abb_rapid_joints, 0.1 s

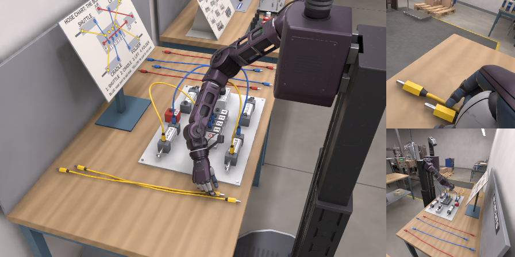R joints 52 7 -112 73 -69 35 136, 256 125 879, -44 -3 -90, -9 100 2, 14, tips 12 21 105, 13 58 105, 5 36 62, -8 34 56, -18 32 50. Torso joints 873. Base. Camera 66 949 1839, 23 -73 -64, -95 -30 -1
MoveAbsJ [51.7,7.3,-111.8,73.0,-68.7,34.9,136.0], vmax, fine, tool0;
g_MoveTo 14.1;
Set_thumb [12.4,20.6,104.6];
Set_index [12.8,58.0,105.4];
Set_middle [5.1,36.5,62.2];
Set_ring [-7.9,33.5,55.5];
Set_little [-18.2,32.5,49.8];
Set_torso [872.5];
Set_base [0.0,0.0,0.0];

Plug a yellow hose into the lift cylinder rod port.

MoveAbsJ [51.8,8.6,-111.7,73.9,-68.5,35.1,135.5], vmax, fine, tool0;
g_MoveTo 13.9;
Set_index [12.4,58.3,105.0];
Set_middle [5.1,36.6,62.9];
Set_ring [-8.0,33.5,55.7];
Set_little [-18.0,32.8,49.5];
Set_base [0.1,0.0,0.0];
